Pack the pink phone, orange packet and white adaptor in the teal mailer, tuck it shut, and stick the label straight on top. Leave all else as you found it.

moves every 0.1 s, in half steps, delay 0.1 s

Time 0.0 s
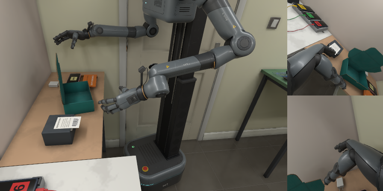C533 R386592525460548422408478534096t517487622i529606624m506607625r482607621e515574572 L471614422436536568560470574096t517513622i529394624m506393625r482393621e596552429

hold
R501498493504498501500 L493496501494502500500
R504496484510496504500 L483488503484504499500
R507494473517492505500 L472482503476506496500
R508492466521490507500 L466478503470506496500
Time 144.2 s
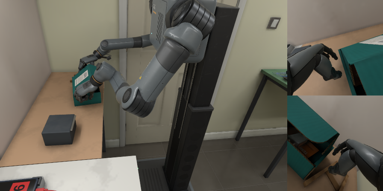C533 R411642526472594481421466449025t517518623i526575625m506544575r487540567e528582551 L429643458488595528589498545026t517483624i526425625m506456575r487460567e501588376

R506516486 L496502510
R501506476 L494500494
R497500466 L494498480
R495500459 L493498468
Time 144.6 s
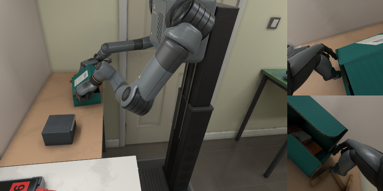C533 R412646523471594481421466449025t517518623i526575625m506544575r487540567e529584549 L428644458488595527589498545026t517483624i526425625m506456575r487460567e500588378

R494500455 L491500460
R492500453 L492500459
R491502455 L492498459e505492466
R492502453500498500500i500502500 L492500459e504490467
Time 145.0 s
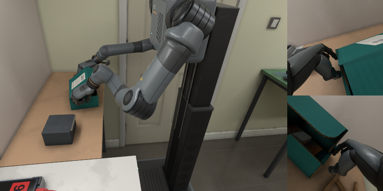C533 R410645514471594481421466449025t517518623i526574625m506544575r487540567e528587546 L426644450488595528589498545026t516483624i526425625m506456575r487460567e502588372

R492500453 L492500459500500500500e505490469
R492500453 L492500459
R491500455 L494500460
R493500462 L494500466
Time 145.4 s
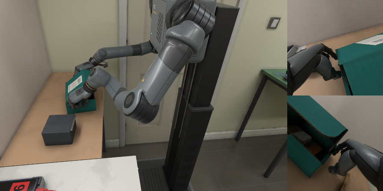C533 R409645505471594481421466449025t517518623i526575625m506544575r487540567e526590541 L425644441488596527589498545026t516483624i526425625m506456575r487460567e503586365

R495502470 L496500476
R498500484 L497498489
hold
R500500497 L500500503501500501500
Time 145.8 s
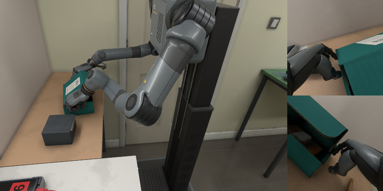C533 R407645500471594481421466449025t517518623i526575625m506544575r487540567e525592537 L424644436488595527589498545026t516483624i526425625m506456575r487460567e504585361

hold
L500498503500500500500
Ri500502500
hold
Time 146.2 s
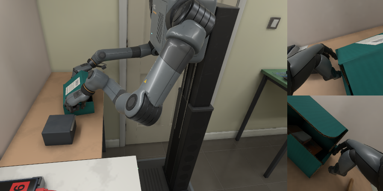C533 R407645500471594481421466449025t517518623i526575625m506544575r487540567e525592537 L424644436488595527589498546026t516483624i526425625m506456575r487460567e505585361

hold
R500490503500498500500 Li500501499
R496478507497496500500 L500500500
R493470510490492504500
R493468510485486507500
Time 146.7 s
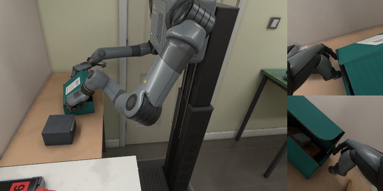C533 R407643501471593478423464448026t517518623i526576625m506544575r487540567e525591539 L424644436488595527589498545025t516483624i526426624m506456575r487460567e505585362

R494470509479482510500i500499500e482472541 Li500499501
R494468506476480513500e480480528
R494468503473480513500 L501500499
R493468501473478513500i500499500
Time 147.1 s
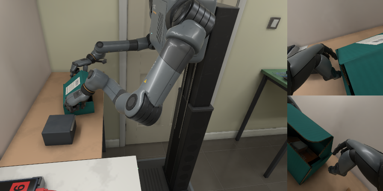C533 R406636502468586461433450445026t517518623i526576625m506544575r487540567e521586547 L424644436488595527589498545026t517483624i526425625m506456575r487460567e505585361

R496470496475478512500
R500476489476480510500
R507484479479484510500
R512492470480486509500
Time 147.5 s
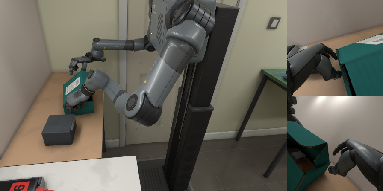C533 R405630500468575442446435446025t517518623i526575625m506544575r487540567e517588544 L424644436488595527589498545026t517483624i526425625m506456575r487460567e505585361

R514500469486488509500
R514508472489490509500
R510518479494496511500
R504526487499500513500
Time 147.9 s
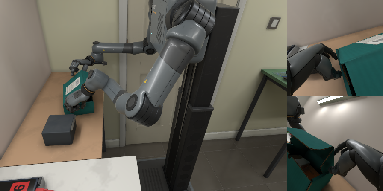C533 R408630493468566432455426449025t517518623i526575625m506544575r487540567e516592538 L424644436488595527589498545026t517483624i526425625m506456575r487460567e505585361

R501526493500500511500
R500520497502500510500
R501514499t499497501
hold
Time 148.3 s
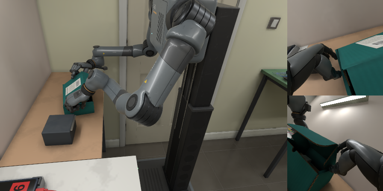C533 R408634492462563433462423449021t518523623i526576625m506544575r487540567e515594534 L424644436488595527589498545026t517483624i526424625m506456575r487460567e505585361

R499510499t499492501 Li500501500
Rt499491501
Rt499490501i500498500
Rt499488501 L499498501
R500512500t499487501 L500484500
R500514500t499486501 L503468497i500502499e497490486
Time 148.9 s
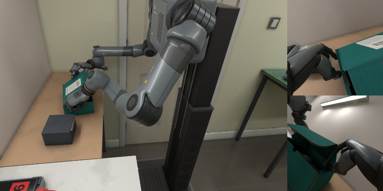C533 R408634492462564433462423449020t517523623i526576625m506544575r487540567e515594534 L424644436488595527589498546026t517483624i526424625m506456575r487460567e505585361

R500518500t498485501 L510456498501500501500e500488480
Rt498484501 L518448501500500503500i500500499
R499520499t498483501 L537440511500500508500i500499500
Rt498481501 L550434521499500513500
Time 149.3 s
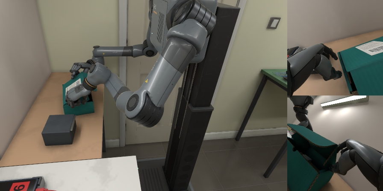C533 R408634492462563433462423449020t517524623i526576625m506544575r487540567e515594534 L427634436487595528589499545025t517483624i526426624m506456575r487460567e505583358

Rt498480500 L550436526490506516500e506502497
Rt498478500 L538438529480512520500e489496503
Rt498477500i500498499 L529446534476514521500e479496513
Rt498476500 L520456545478514520500e472500526
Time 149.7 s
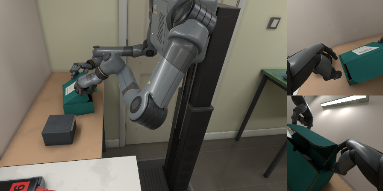C533 R408634492462563433462423449020t517524623i526575625m506544575r487540567e515594534 L437620440476594523590513541025t517483624i526425624m506456575r487460567e507583357

Rt497475500 L504476568480516520500e461504548
Rt497475500 L487494591480518520500e453506568
Rt497474500 L476504602482518519500e451504581
Rt498474500i500500501 L473508605485518519500e453500585
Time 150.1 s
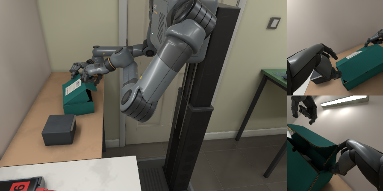C533 R408633491462564433462423449021t517521622i526574624m506544575r487540567e515594534 L439614454463592512590533527025t517483624i526425624m506456575r487460567e499584367

Rt497473500i500501501 L473510605485518519500e460494584
L473512596486518517500e468490581
L472518571490512510500e481492562
R501524501t498473499 L471526544494506506500e489496543
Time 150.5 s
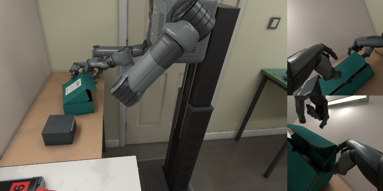C533 R408633492462563433462423449022t517521623i526575625m506544575r487540567e515594534 L434615475451587506587548511025t517483624i526425624m506456575r487460567e490583385

Rt498473498 L471530524
Rt498472498 L470530510
L470530499
L470526493
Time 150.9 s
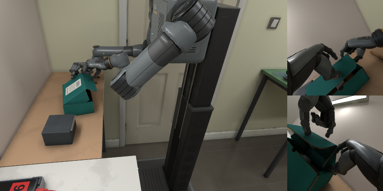C533 R408633491462563433462423449023t517520623i526575625m506544575r487540567e515594534 L429621482449586505586551507026t517483624i526425624m506456575r487460567e489582393

Rt498475499 L467522490t500499500
Rt499476499 L467518490t500498500
Rt499478499 L472514492t500497500
Rt499480499 L477510492t500496500
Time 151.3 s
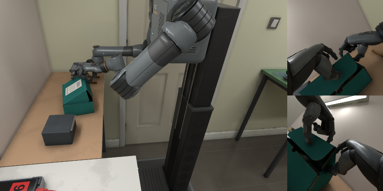C533 R408633491462563433462423449023t517520622i526575625m506544575r487540567e515594534 L423625480449586505586551507028t517485624i526425624m506456575r487460567e489582393

Rt499481499 L484506496
Rt500482500 Lt500495500
Rt500483500 L494504500
Lt501495499
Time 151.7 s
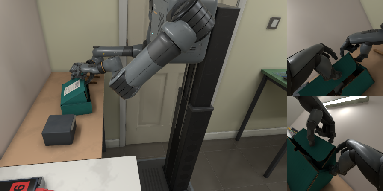C533 R408634492462564433462423449021t517522620i526575625m506544575r487540567e515594534 L421626479449586505586550507027t516484624i526425624m506456575r487460567e488582392

Lt502495499
Lt502495499
L497508500500502500500t502495500
Rt500482501 L497518500500504500500e496496496
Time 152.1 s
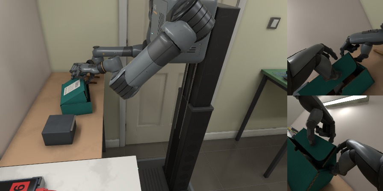C533 R408634492462563433462423449020t517523620i526575625m506544575r487540567e515594534 L421626479449586506586550507026t516483623i526425624m506456575r487460567e488582392

L499528501500506500500
L501532501500506500500
L510528504
Rt501482502 L523518508
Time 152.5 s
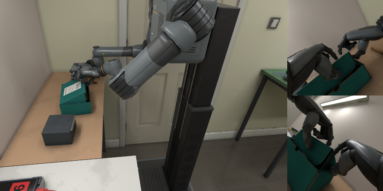C533 R407634492462563433462423449020t518523619i526575625m506544575r487540567e515594534 L422630479450586507586550504025t517482623i526425624m506456575r487460567e488582391

R503514500 L534506514
R503510500 L538498515
R501500501 L533500512500502500500t500502500
R501486504 L518512507t499503500
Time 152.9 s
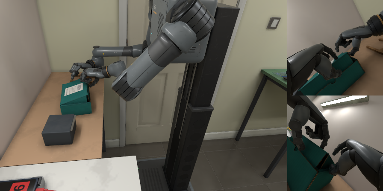C533 R408634492462564433462423449022t519521620i526575625m506544575r487540567e515594534 L428632481449586508586551504022t518479623i526424625m506456575r487460567e491584392

R501476507t498486501e510492515 L506526503t499503500i500502501
R500470511t497492500e509490520 L500536503
R500468514t498504501 L500540500
R502472518t499510502 L501536499e503502511
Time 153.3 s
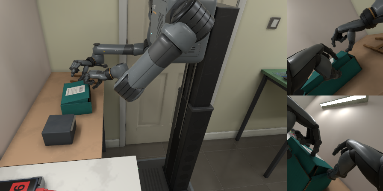C533 R408629493463564433461423449037t518506621i526575625m506544575r487540567e517593537 L431637483449586508586551503024t517482623i526425625m506456575r487460567e493585394

R504474518t500510502 L500528500
R504478516t500507501 L500518500
R504482513 L500498500i500500499
R506482514 L501466499
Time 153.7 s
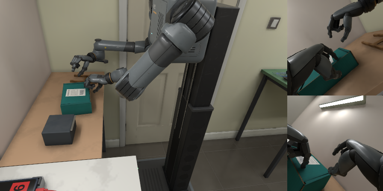C533 R409623497462564433461423449027t517516624i526575625m506544575r487540567e519591540 L431642483449586508586551503025t517482623i526424626m506456575r487460567e493586396

R507480513 L500438500
R509480511 L500432500e484488482
R507484507 L501446499i500499500e486488489
R504492504 L501472499
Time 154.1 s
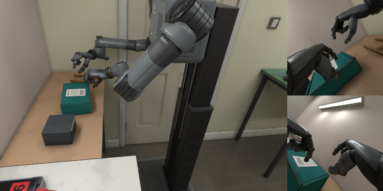C533 R410619499462564433461423449026t517517624i526575625m506544575r487540567e521590542 L431632483450586508586550503025t517482623i526426625m506456575r487460567e491584392

L500492500
hold
hold
hold
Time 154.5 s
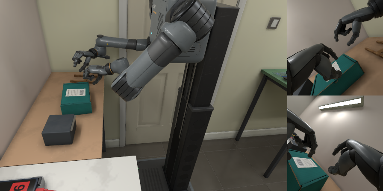C533 R410618500462564433461423449026t517517624i526575625m506544575r487540567e521589542 L431628483450586508586550503025t517482623i526425625m506456575r487460567e490583392

L484504493503510497500
L469508486504522493500
R499500499 L456508479506530489500
L452508475507534487500e471464438
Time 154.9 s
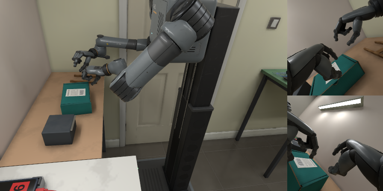C533 R411618500462564433461423449026t517517624i526575625m506544575r487540567e521589542 L428629482452587513587548497025t517482623i526425625m506456575r487460567e489582387

L449508475508536489500e471458441
L449508478508536489500
L450508479507536487500
L452508478507534487500
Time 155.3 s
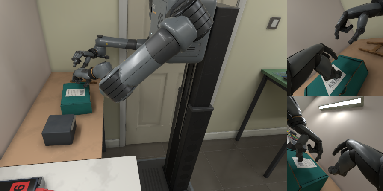C533 R410618500462564433461423449026t517517624i526575625m506544575r487540567e521590542 L418631477465590527588541477025t517482623i526425625m506456575r487460567e483574376

L459512482507528490500
L469516486506522491500
L484520490504512496500
L496516496501504499500
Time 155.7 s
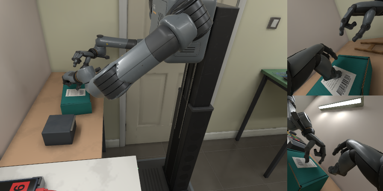C533 R410618500462564433461423449026t517517624i526575625m506544575r487540567e521590542 L410634474480591536585535460025t517482623i526425625m506456575r487460567e481569373

L503504500
L504494501
L516488510t499504501e494488494
L530490515t500502500e494492494
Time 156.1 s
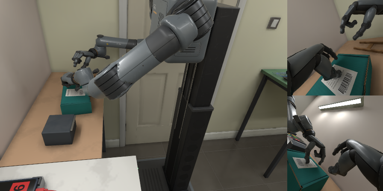C533 R410618500462564433461423449026t517517624i526575625m506544575r487540567e521590542 L410635474481591537584534458024t517481623i526425625m506456575r487460567e481569373

L536498518e501504499
L533510515t500499500e509512503
L520516511
L507516504
